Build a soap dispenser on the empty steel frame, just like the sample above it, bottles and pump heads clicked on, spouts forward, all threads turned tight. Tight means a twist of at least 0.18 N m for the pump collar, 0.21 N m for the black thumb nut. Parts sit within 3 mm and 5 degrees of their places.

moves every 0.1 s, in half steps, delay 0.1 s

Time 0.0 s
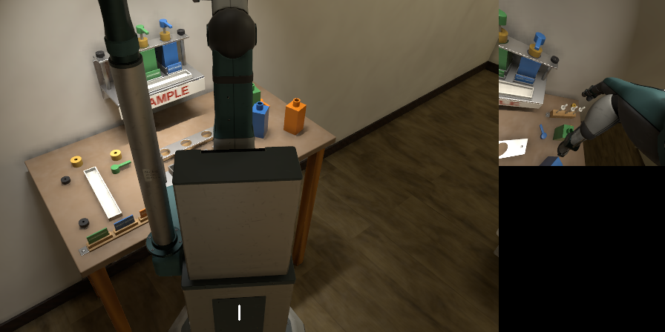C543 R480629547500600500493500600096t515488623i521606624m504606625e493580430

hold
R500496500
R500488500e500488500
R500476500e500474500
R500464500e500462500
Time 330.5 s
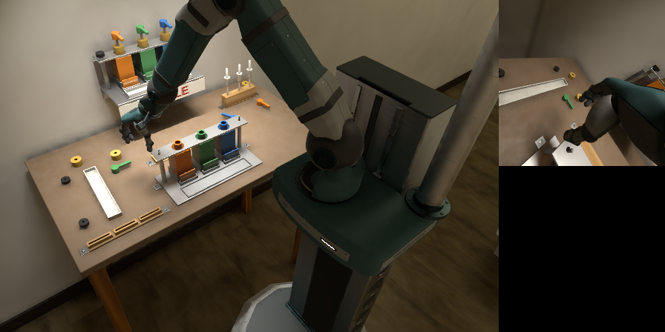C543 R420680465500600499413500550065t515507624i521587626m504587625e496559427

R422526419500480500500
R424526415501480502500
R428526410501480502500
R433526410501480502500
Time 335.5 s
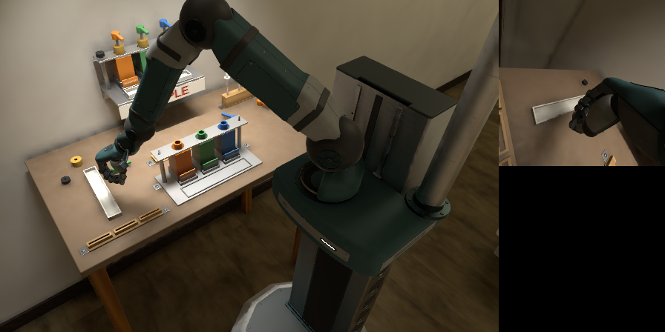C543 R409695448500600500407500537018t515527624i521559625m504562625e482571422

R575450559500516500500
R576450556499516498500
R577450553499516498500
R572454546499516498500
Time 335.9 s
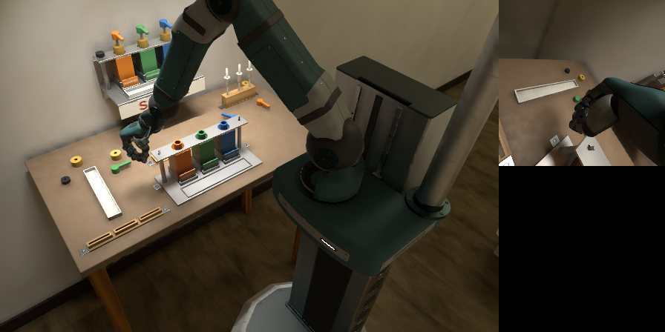C543 R425684460499600500412500548018t515527624i521559625m504562625e494560425

R558472534499512498500
R539490525502508499500
R520506513t501513497i500493498m501495498
R507512507t501510497i500495498m501496498
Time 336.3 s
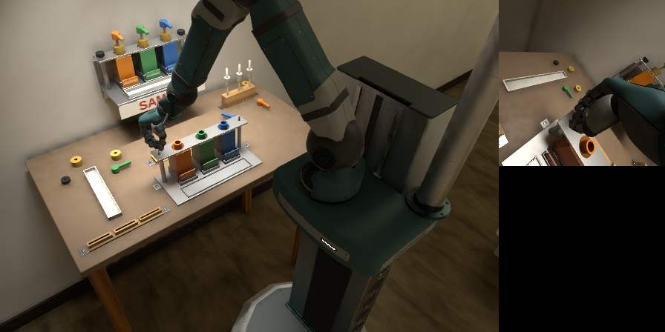C543 R435679466499600500416499555018t515527624i521559625m504562625e503554426

R502510503
R501504502
R500502500
hold
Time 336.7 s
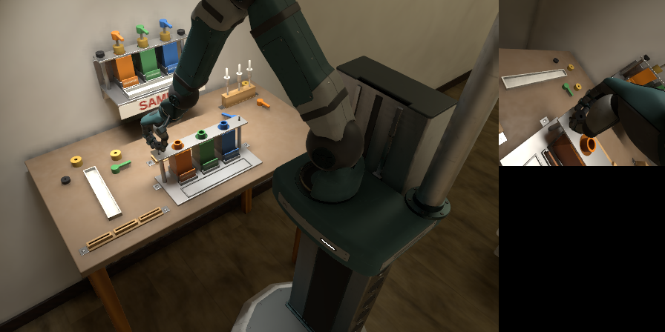C543 R436681466500600500416500555019t515527624i521560625m504562625e503554427

hold
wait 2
R499500498502498499500
R496500498503496501500
R495502496503496501500
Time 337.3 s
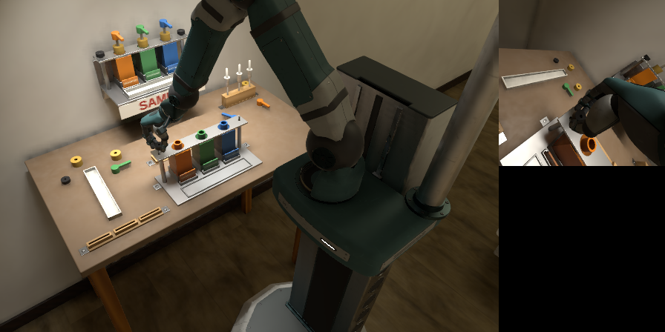C543 R436681466500600501416500554019t515527624i521560625m504562625e502555427

hold
R499508498
R500514500
R500518500
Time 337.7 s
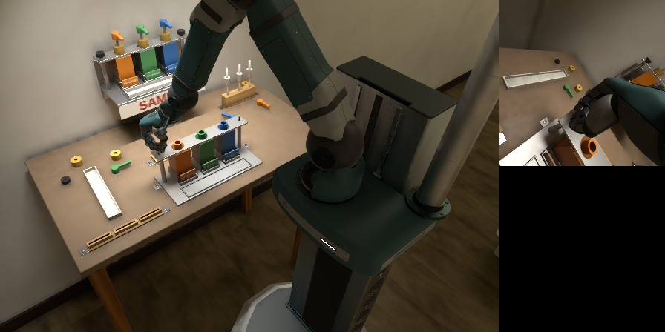C543 R435682466500600502415499553019t515527624i521560625m504562625e502555427

R500516500
R500508500
Rt502511498m500495498
hold
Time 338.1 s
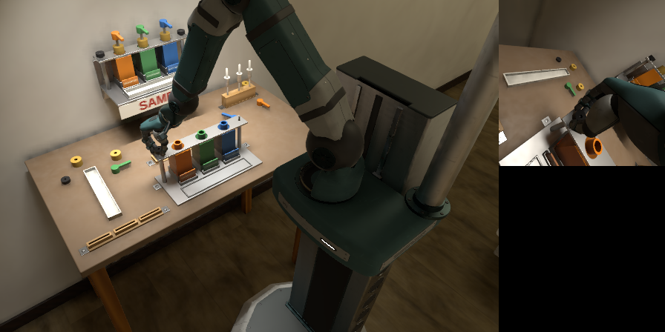C543 R435685466500600502415499553019t515527624i521560625m504562625e500557428

R499500498
Rt501510498
hold
Rt501505499i500497499m500498499
Rt501500500i500501500m500499500
R497498502t500498500i500502500m500502500
R492500510500502500500t500496500i500504500m500504500
R488502515497504499500t500490500i500513500m500513500
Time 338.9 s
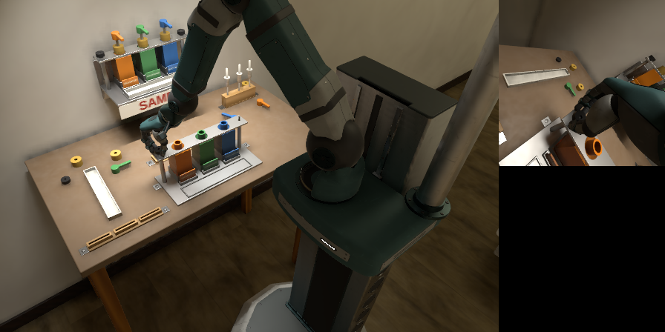C543 R435685466500600502415499553023t515524624i521561625m504563625e500557428

R485502517497504499500t499485499i500518500m500517500
R478502510t499487499m500513500
R470502493500496500500t498491499i500508500
R466502491500494500500
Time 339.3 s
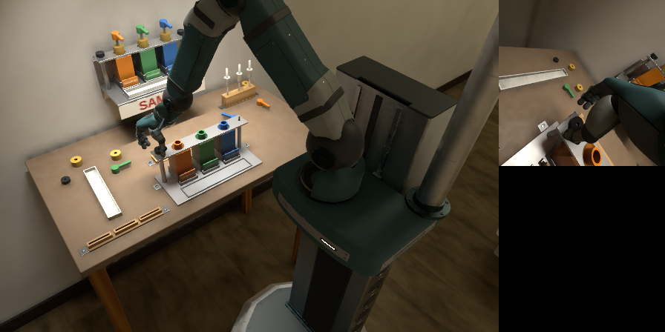C543 R431685468500600500416500554057t516507624i521578625m504579625e498559429

R466500503t499501500
R476498522500502500500t499503500
R492500536500506500500t498505500
R509500540501508502500t495507500
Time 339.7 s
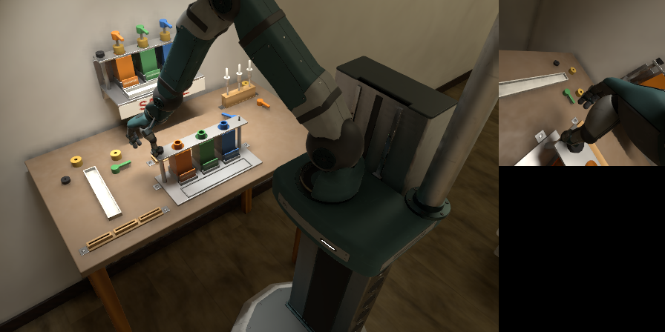C543 R425685470501600500415501553061t521504624i521580625m504580625e495561430

R525500536501508502500t490508500
R536502520t485505501
R543506494501500497500t483496501
R530504469t487492500
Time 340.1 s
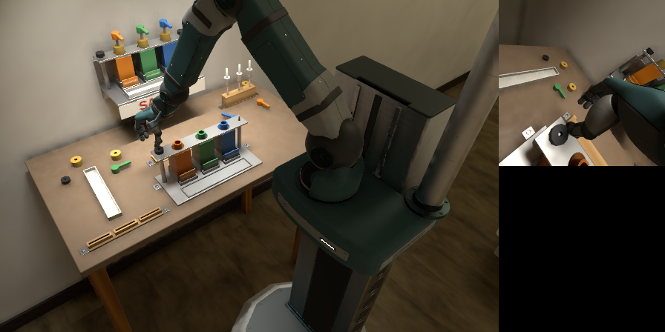C543 R430685477500600500419500558046t517519624i521580625m504580625e497561433

R509502454500494500500t492492500
R487500458501490502500t497496500
R472502468500490500500t504497500
R466500484500494500500t506500501
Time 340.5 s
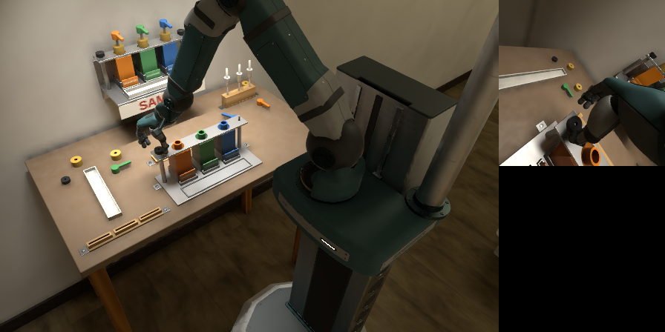C543 R431685469500600500416500554057t505508624i521580625m504580625e498559430

R462500503t509504501
R470500524500502500500t508509501
R487500539500506500500t505513501
R508500542500508500500t499515500
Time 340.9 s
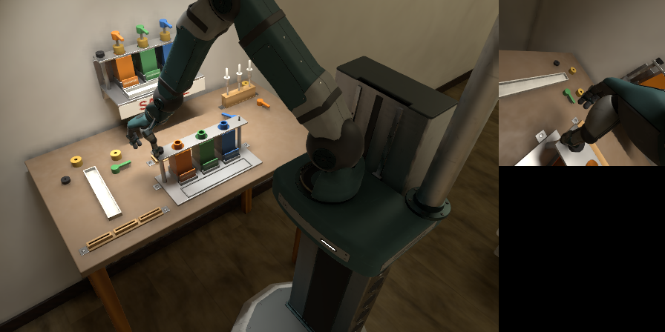C543 R425685470501600500415501553063t520502624i521580625m504580625e495561430

R525500536501508502500t493513500
R536502520t487506500
R539504494502502499500t488496500
R527502471500498500500t491492500
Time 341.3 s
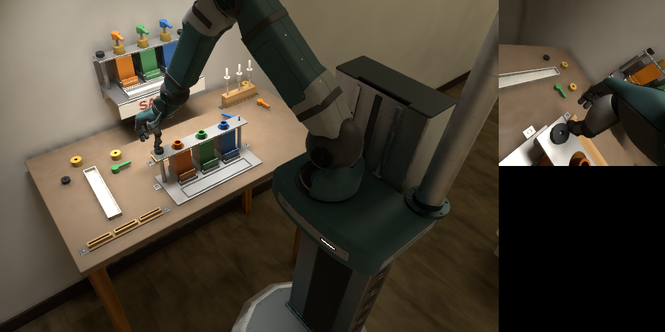C543 R430685476500600500419500558042t518523624i521580625m504580625e497561433

R511502457500494500500t495489500
R492502458500492500500t500488501
R476502466500492500500t506490501
R463500483500494500500t510496501
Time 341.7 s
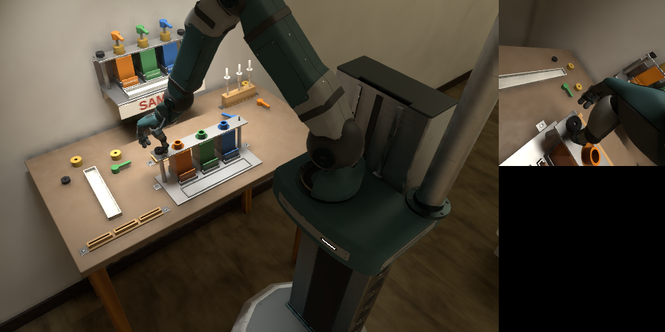C543 R431685469500600500416500554056t504509623i521580625m504580625e498559430

R462500503t511502501
R473500524500502500500t509506501
R490500540500506500500t504508501
R510500541500508500500t500509500
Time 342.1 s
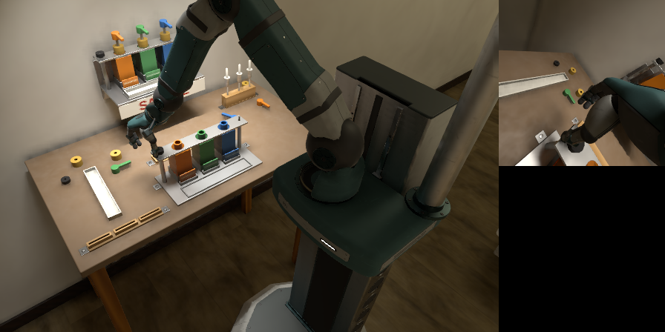C543 R425685470500600500415500553061t521504624i521580625m504580625e495561430

R525500536500508500500t494509500
R536502520500506500500t487505500
R541504497t485496501
R532504472502496499500t487489501
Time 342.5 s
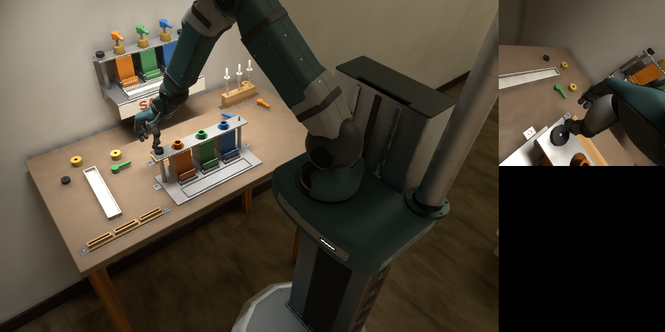C543 R430685476500600499419500559041t520524623i521580625m504580625e497561433

R512504456502492499500t493486501
R491504456500492500500t498487500
R473502465500492500500t504491500
R465500482500494500500t507497500
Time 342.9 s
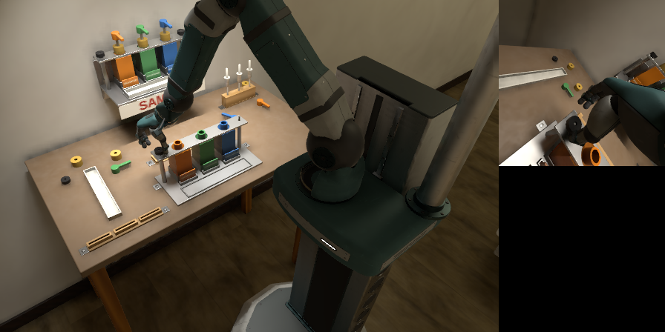C543 R431686469500600500416500554058t506507624i521580625m504580625e498559430

R463500502t508502501
R473500524500502500500t507505501
R490500540500506500500t504508501
R508498542501508502500t499511500
